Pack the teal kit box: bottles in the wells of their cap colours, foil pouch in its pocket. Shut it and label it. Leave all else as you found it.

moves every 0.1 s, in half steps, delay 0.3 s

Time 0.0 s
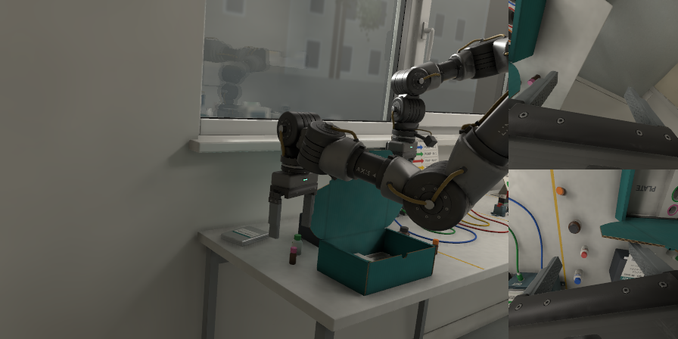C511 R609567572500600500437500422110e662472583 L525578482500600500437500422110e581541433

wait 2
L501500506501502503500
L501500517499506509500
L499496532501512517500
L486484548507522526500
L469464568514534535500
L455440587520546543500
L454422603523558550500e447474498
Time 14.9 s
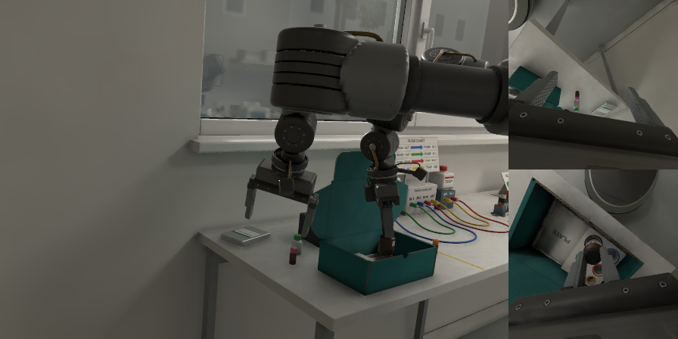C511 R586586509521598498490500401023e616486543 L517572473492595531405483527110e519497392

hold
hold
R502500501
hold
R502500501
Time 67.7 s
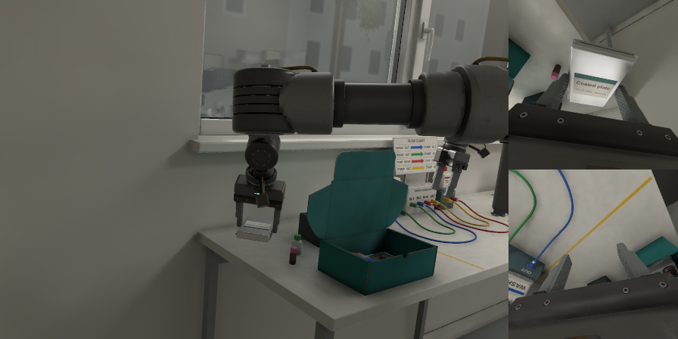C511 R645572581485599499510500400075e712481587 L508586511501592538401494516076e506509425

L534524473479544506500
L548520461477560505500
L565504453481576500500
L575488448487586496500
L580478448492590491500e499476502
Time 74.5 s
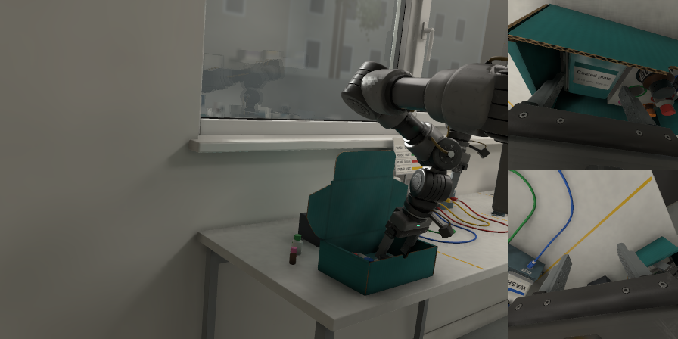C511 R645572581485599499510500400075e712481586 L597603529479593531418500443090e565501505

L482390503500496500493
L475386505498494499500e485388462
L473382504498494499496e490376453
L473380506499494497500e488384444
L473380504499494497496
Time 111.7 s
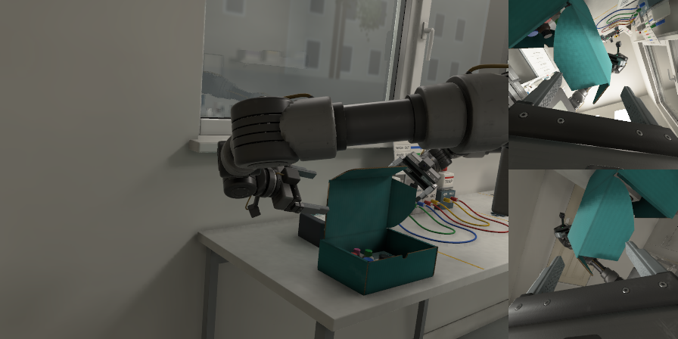C511 R606563555434526429569558457101e715530585 L545562514588519543476439575097e506520421

R473500473500500500500 L533500515
R473500479 L529500515e501502511
R476498482 L525500514
R487498489 L516500509
hold
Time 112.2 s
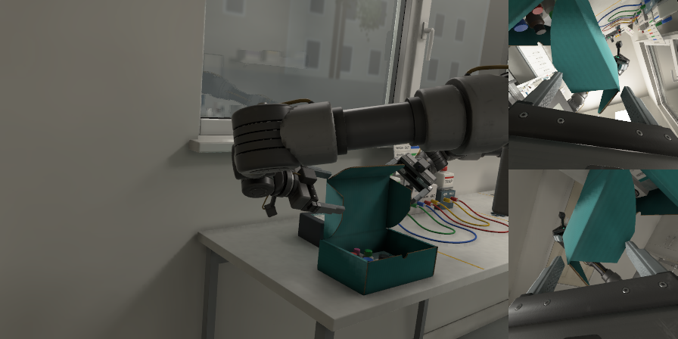C511 R600562547435526429569558458101e710533585 L555562517588519543477439576097e507522422

hold
hold
R503502497501500503494 L503502497504500501494
R506506494505498506489 L504504493507500504489
R513510485513496512500 L512508483517500512500
R518510476523496520484 L517510474526500519493
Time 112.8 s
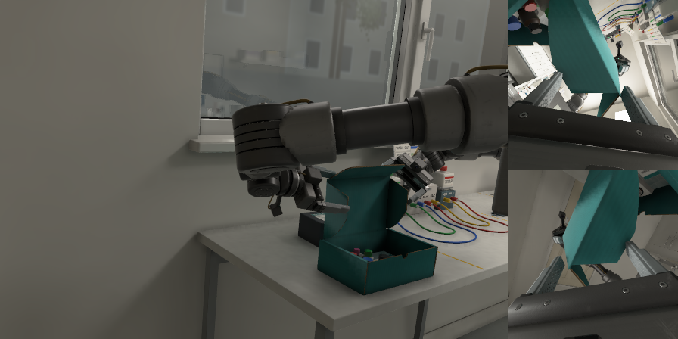C511 R597562546435526429569559458101e708533584 L557562519588519543477438575097e507523424

R524512470528496524500 L522516465533500523500
R527514469529494526495 L522518465534502525494
R524518470531494527500 L521518467533502527500
R524520472531494527493 L519522466533502527494
R524522472532492525500 L518524468533500527500
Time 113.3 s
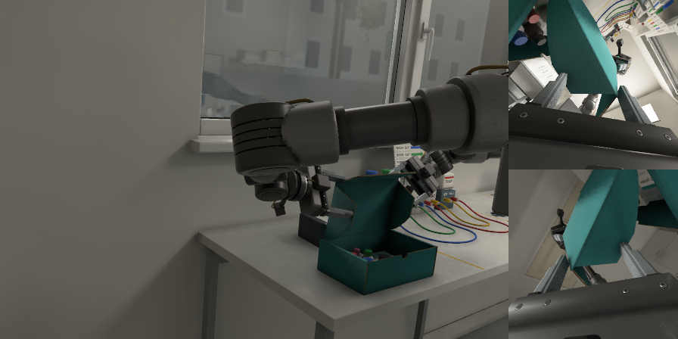C511 R601564541433528431561573470082e711534584 L561564513586522547486423562079e507522418

R524524472533492523493 L518526470533500527493
R521524473533492523500e520500498 L517526472533502527500
R520526477533492523493e518502495 L515528473533502529493e501498471
R519528479533492523500e518504495 L517530474533500529500e503498471
R519530479533492523493 L514530475531500529493
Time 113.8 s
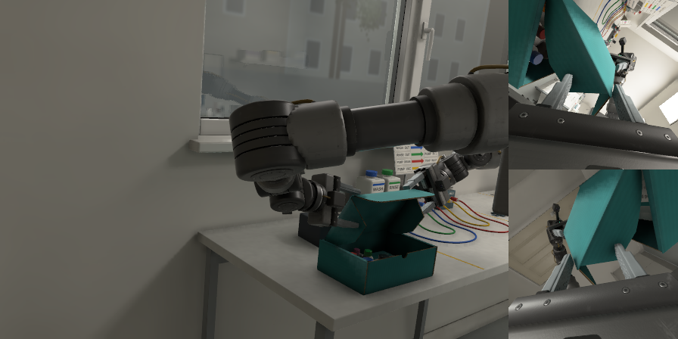C511 R607570534431532435545589497068e718535583 L565570506580527553507407537067e507522409

R517532478533492523500 L514532475531500529500
R515532480535494522493 L511532478530500531493
R514534481535494522500 L512534481532498531500
R516534484534494519495 L512534483531498529495
R512530489530494518500 L509530486528498526500
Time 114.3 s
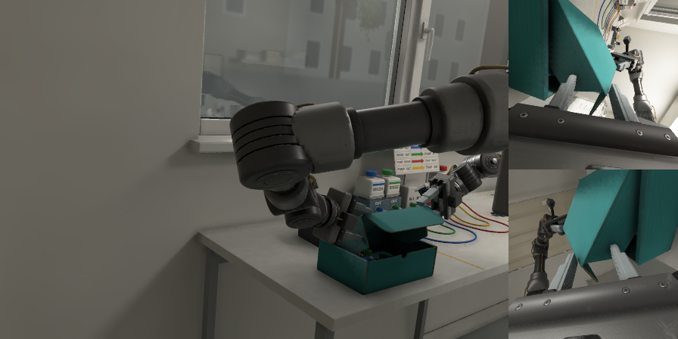C511 R612577528429536440526593526050e722537582 L569577499573531561530405511050e508522402

R509524490525496514500 L507524490522498522500
R504516493514498509500 L504516495513500512500
L503506499505500506500
hold
R498500499500498500500
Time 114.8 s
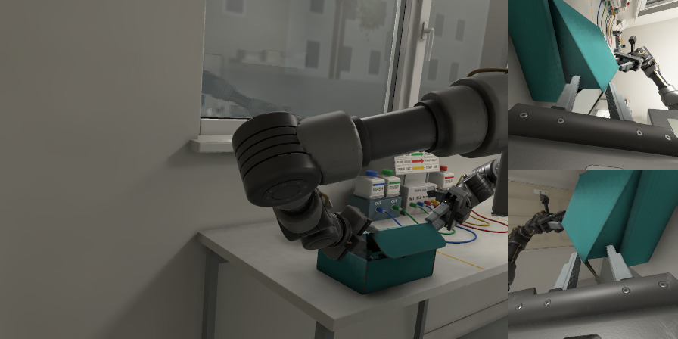C511 R615584525425541447512586550044e726540579 L571584496565531569550414491044e510526396

hold
hold
R497490503491500495500 L497490503494500494500
R494478506482500490503 L494480505485500487503
R491462514472500483500 L489464509474500481500
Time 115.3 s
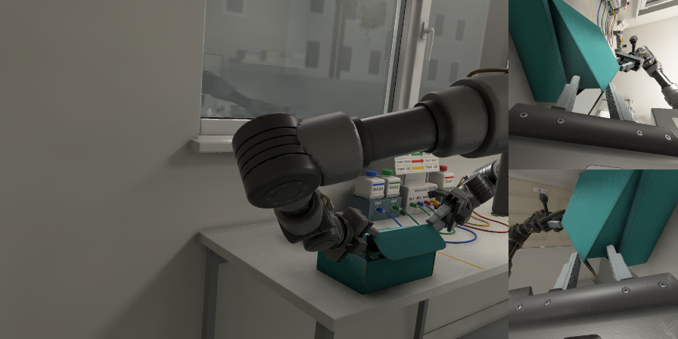C511 R616584525425541448511585551044e726541579 L571584495565532569552415491044e510526396

R488452519465500476504 L485454514465500476504
R485446527460500473500 L479448521460500473500
R489446534458500472509e480464517 L472448521459500470509
R504452541462500473500e496464513 L461454511462500473500
R518460548469500478491e510464509 L451458501467498479509
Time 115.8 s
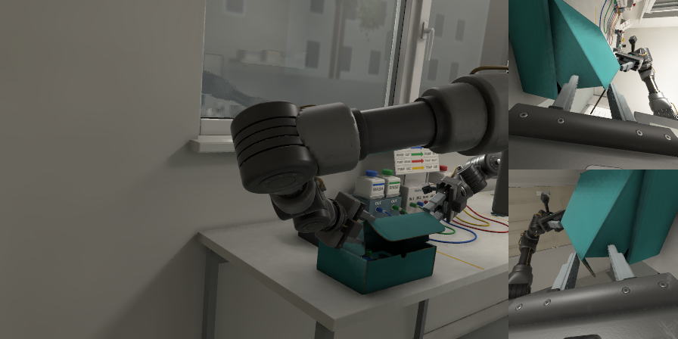C511 R614577528430539440522592534048e724537581 L568577497569535563539408508048e509522397

R520474555485500481500e508466509 L450458499472494489500
R509490557502498482467 L459454510476486497506
R477504560516496482500 L476446535471476505500e493458515
R445516562524494484471 L492436558465466512506e490450539
R416524561527494488500 L500426573462460515500e490438564
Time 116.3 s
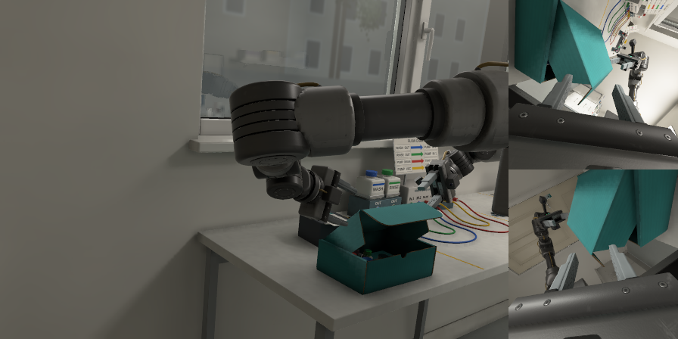C511 R616567539437537431540591512045e723528584 L558565500574540555523409535072e507515400

R408536559526496489490 L503426576459456516507e489426587
R418558547530496493500 L509428572457456516500
R436586536531494495500 L517436564457456516507
R457604522530494497500 L527446555457454516500
R470606509525494500500 L538460546457454518508
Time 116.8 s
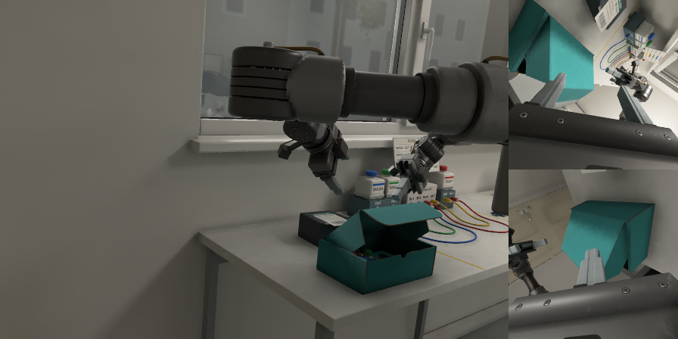C511 R600573554446556437549582530000e704520588 L556549514551564558515427567085e505502411

R471590491519496500500 L553478531457454518500
R467570477513498500500 L565492519459454516507e579400642
R465546470 L577508510458454514500
R470534469 L587518504457456511503
R481516481 L594528507454456506500e623442634
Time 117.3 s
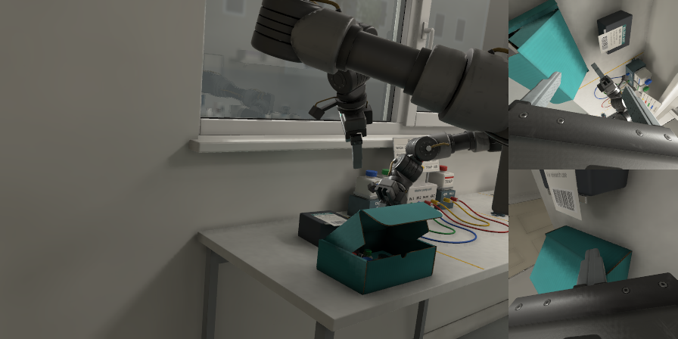C511 R589597556450569448549572549000e683526584 L567539526517589541490460591107e516473450

R492508493 L601536511455456503500e629458623
L601542513456458499500e626476607
L597544512459462496500e607506593
L572542510470472495500e577522568
L546538506480482496500
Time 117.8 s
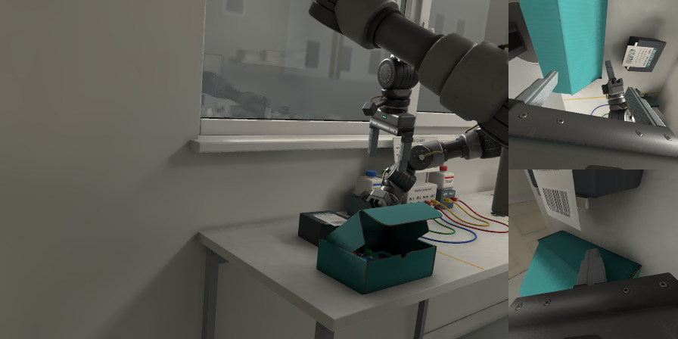C511 R585601552450570449549572550000e678529582 L590546528502600508457494590110e545460481

L520526502
hold
hold
hold
hold
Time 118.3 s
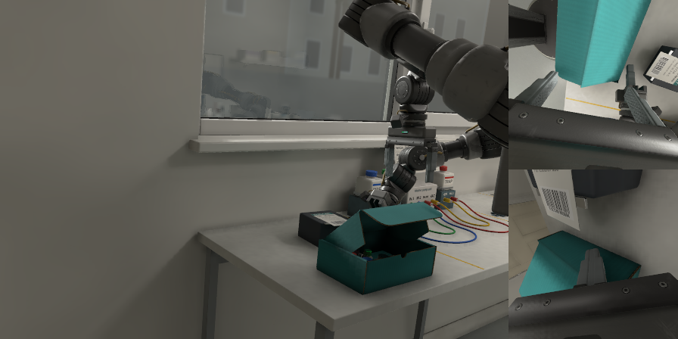C511 R585601552450570449549572550000e679529582 L601554530504600493444508583110e557465492

R504500495 L506532489
R508500488 L513562479498500499500
R509500484 L517582472
R509500484 L517582474501498498500
R507500490 L513574479
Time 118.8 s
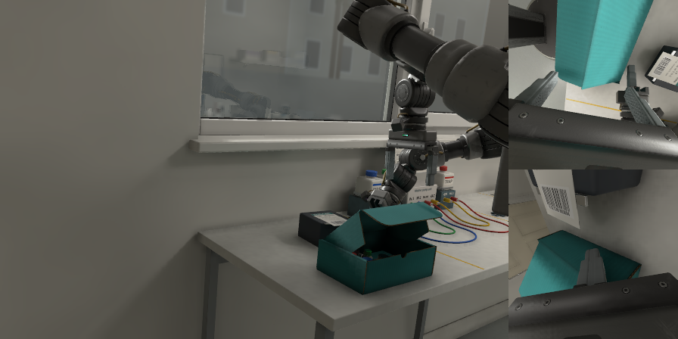C511 R585601552450570449549572550000e679529582 L602557528504600493444508583110e556466492

L507566485
L505560491e506538514
L504558495500500500488
L497538503501500503500
L491516514503500503476
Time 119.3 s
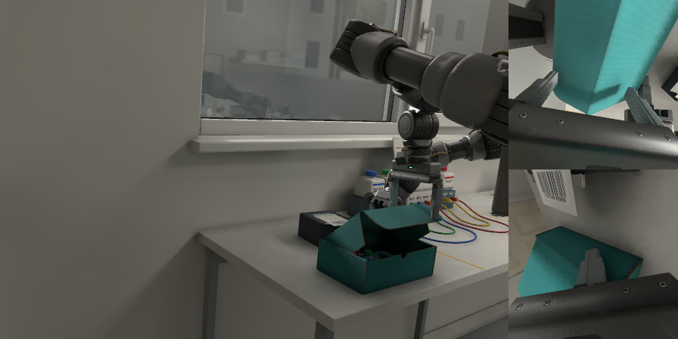C511 R587601549450570449549572550000e681530583 L605576524505600493444509582110e555480497

L485502520505500504500
L485502522505500504479
L485502522507500504500
L485504520507500504500
L489508513507500504500
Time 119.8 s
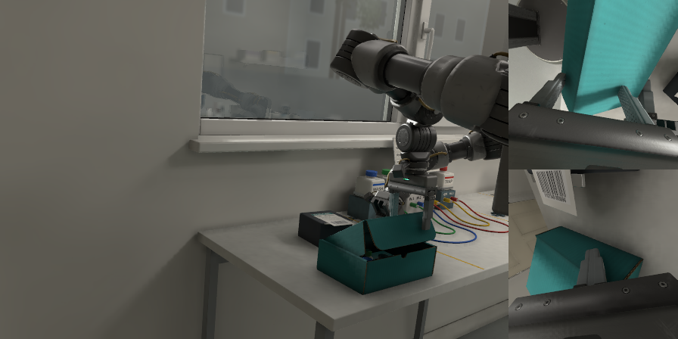C511 R587601549450570449549572550000e681530583 L603582526503600495444506582081e556485498

L497514503509500505500
L504520493508500507500
L505522491508500507500
L505522491508500507500
L505524491507500504500
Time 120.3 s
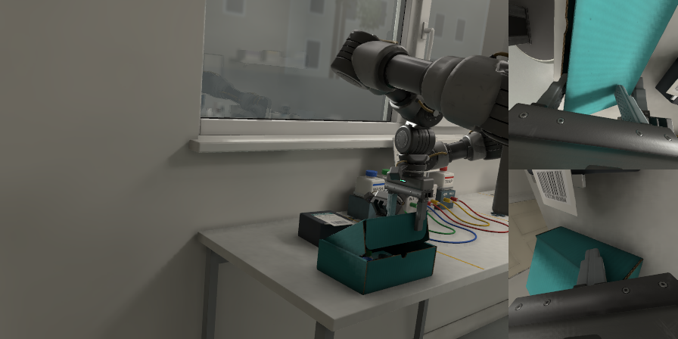C511 R587601549449570449549572550000e681530583 L602584528500600501444499583075e556486499

L505524491507500504500
L505522491505500504500
L504516493
hold
hold
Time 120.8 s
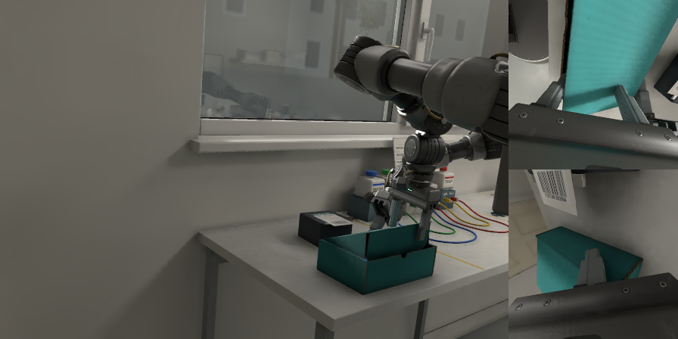C511 R587601549449570449549572550000e681530583 L603589526494599509444489582076e559488501

hold
L507508490499500497516
L512510483499500497534
L515510478
L512508481
L509512486
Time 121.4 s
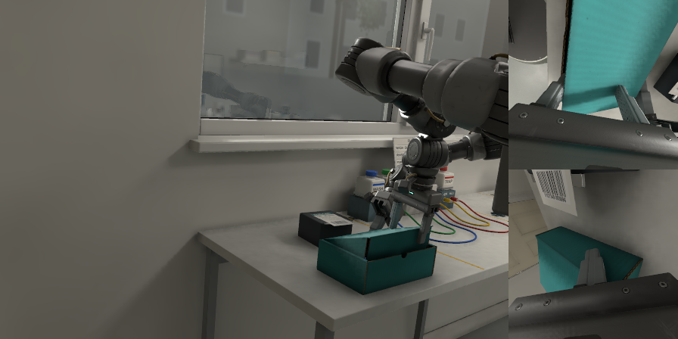C511 R587601549450570449549572550000e681530583 L603589526493599510444488582077e559489501

L504516493
L504520493
L504520495
L504518495
L503518497e503510503
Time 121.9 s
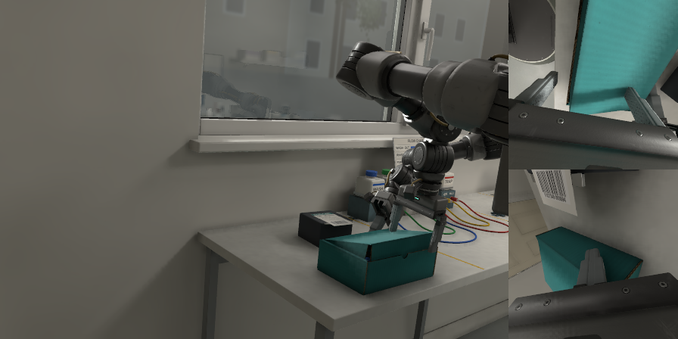C511 R587601549450570449549572550000e681530583 L606592522494599510444488582110e560491502

L501516496
L501514498
L501510498496500499500
hold
hold
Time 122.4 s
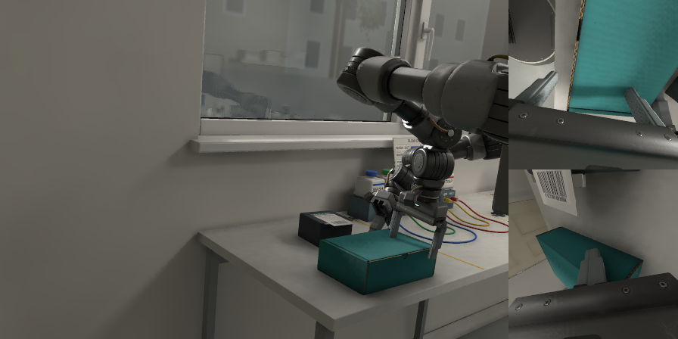C511 R587601549450570449549572550000e681530582 L606596522494599510444488582110e561493503

R507488517 L501478498498500499500
R511472531500502500519 L495450496498502499478
R485458529499518502500 L475432492499516497500
R453458510497534503530 L453440483497534497460
R437472499497548503500 L434458477496548499460
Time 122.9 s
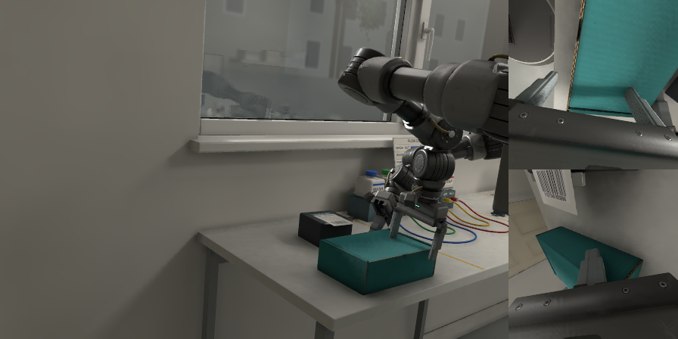C511 R587601550450570449549572550000e681529583 L606595522493599510444487582110e561493503

R442486503496556505522 L426478475496554499460e429470446
R457496510498560506500e514534494 L430486476494558498464
R471498518498562508505 L438486478494562500460
R481498521499562508500 L447482481494564500473
R485502520498562508504 L452484480496564501477
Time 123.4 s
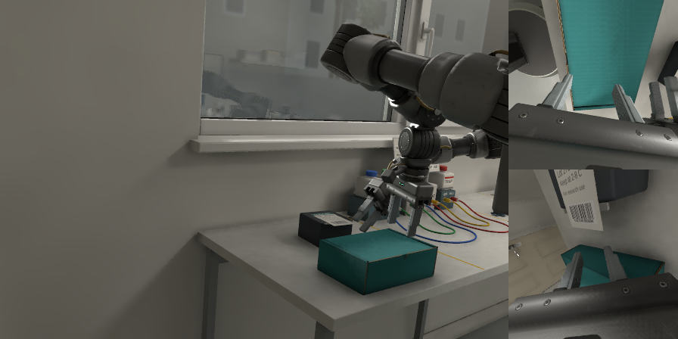C511 R578593554435568465559574532037e684531583 L594583518497599510470490595059e548482493

R486502523498562508500 L450484480496564501500
R488504524498562508505 L448482477495564503495
R492502525499562508500 L445482476495566503500e472474457
R495502522500560506504 L445482474495564503500
R497502522500562506500e463534471 L441480475495564503500
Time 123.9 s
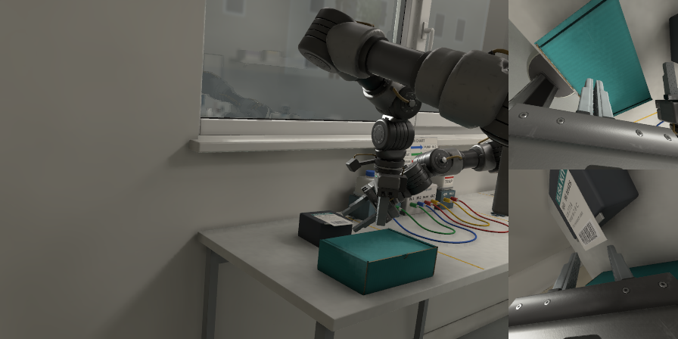C511 R572593559422562506562578494050e685543579 L579578512501600505528494596000e534477479

R496500518500562506504 L441480473495562503500
R497496516501562504500 L448484477497552503500
R499494508501562504500 L462488482497540503500
R503484490503558503500 L480494491499522502500
R505474472504552499500
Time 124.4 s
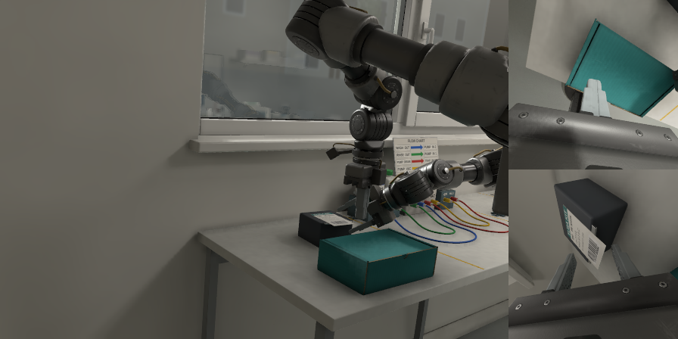C511 R571593564430559540549581467059e679550573 L567574507501600501570499572000e528472470

R506468460506538495500 L500500500
R506470460506524494503
R505480472506512495500
hold
R500498500500502500500
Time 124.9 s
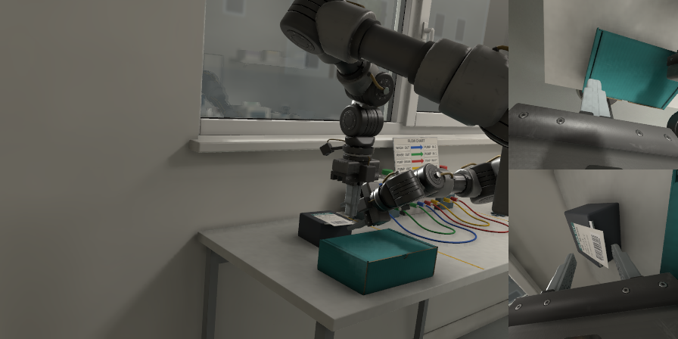C511 R572589561454557568529582451059e665559561 L561573505500600500582500557000e526471466

hold
hold
hold
hold
hold
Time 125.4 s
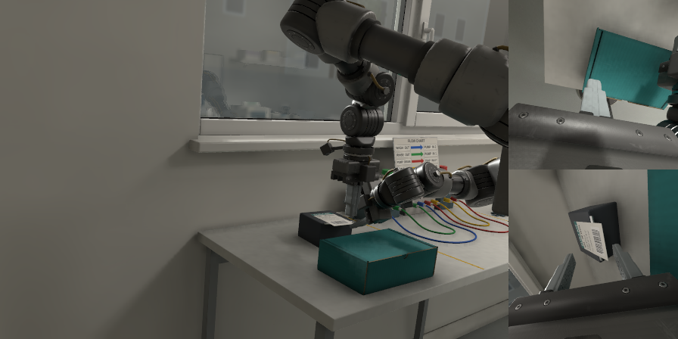C511 R573587558459556572527583451062e661560558 L562573505500600500582500558000e526471466

R494508511
R490514520
R485520527
R485520529
R485520527
R488518524501500498500
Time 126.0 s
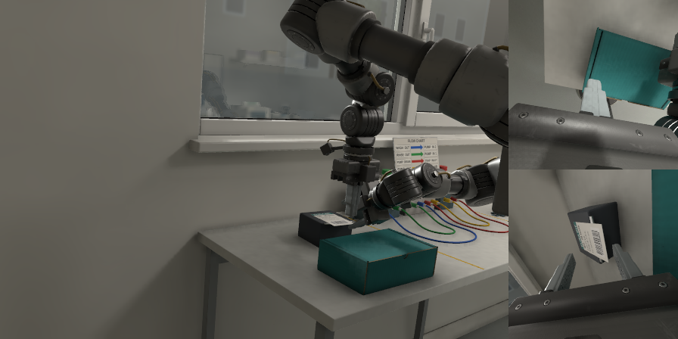C511 R571588560459556572527583451062e661559559 L562573505500600500582500558000e526471466

R491512514
hold
R500500500
R502498501500502500460
R502500501500502500460
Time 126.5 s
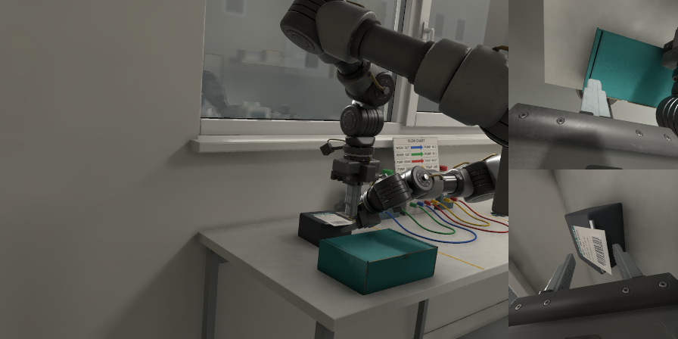C511 R568593565460556572528583451062e660557559 L562573505500600500582500558000e526471466

R500500500500500500460
hold
hold
hold
R500500500500500500460
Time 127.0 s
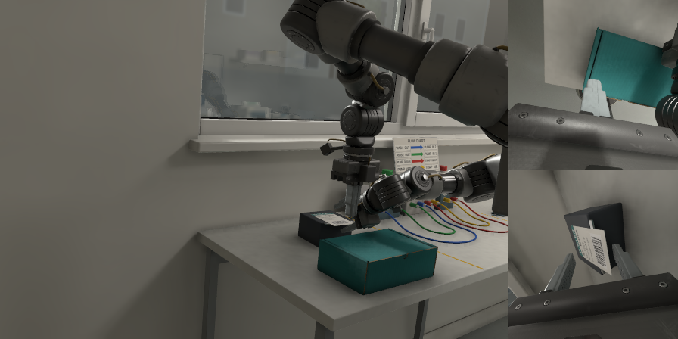C511 R568593565460556572528583451062e660557559 L562573505500600500582500558000e526471466

R500500500500500500460
R500500500500500500472
hold
hold
hold
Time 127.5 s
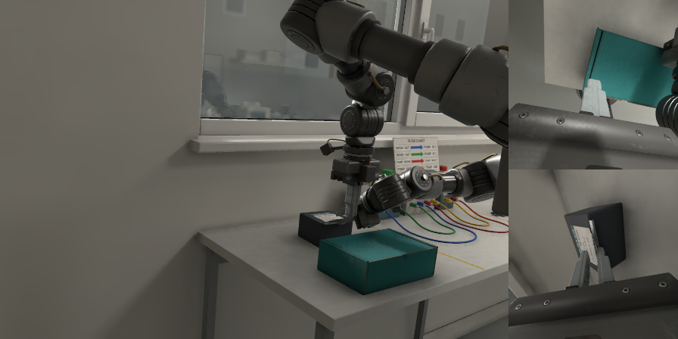C511 R568593565460557572528583451006e660557559 L562573505500600500582500558000e526471466

hold
hold
R503480499
R503462497
R504446493
R505438491
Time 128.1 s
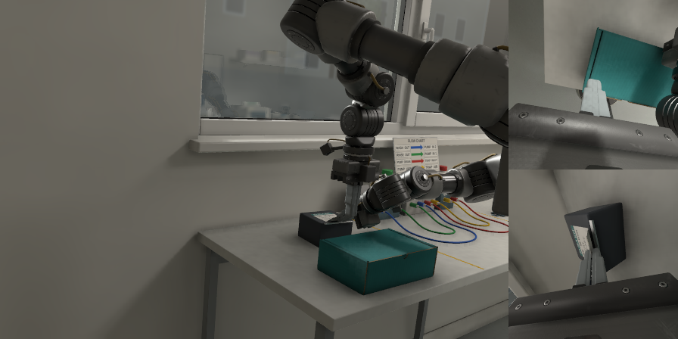C511 R568592565460557572528582451000e660557559 L562573505500600500582500558000e526471466

R505434491
R506436495
R508440515502496501500
R513452540503488499500
R518472575504480499500
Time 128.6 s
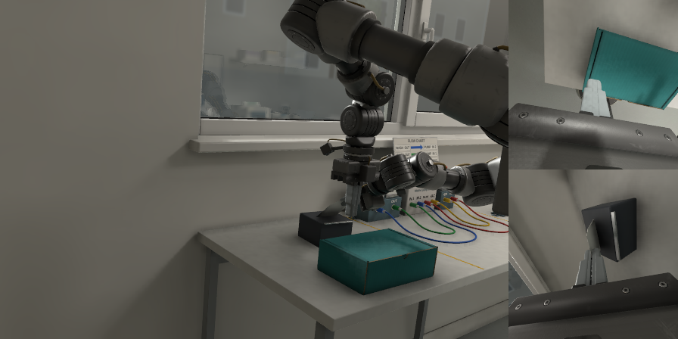C511 R569577564460557572528582451000e660559557 L562573505500600500582500558000e526471466

R524492602505474497500
R527502620505470497500
R527504620505468497500
R534498611507460498500
R544492594507452498500e581504523
